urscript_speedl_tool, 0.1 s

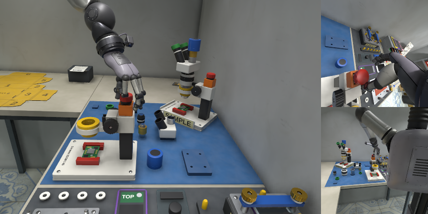R -64 203 471, 0 100 0, 69 0 -72, 64, tips 9 -1 104, 20 75 105, 6 75 105, -8 34 55. Base. Camera 413, 3 42 91, 100 -7 0

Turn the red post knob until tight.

speedl(in_tool([0.010, -0.013, -0.001, -0.02, 0.01, -0.07]), a=5)
rq_move(99)
set_thumb([0.000, 0.000, 0.000])
set_index([0.000, 0.000, 0.000])
set_middle([0.000, 0.000, 0.000])
set_ring([0.000, 0.000, 0.000])
set_base([0.000, 0.000, 0.00])
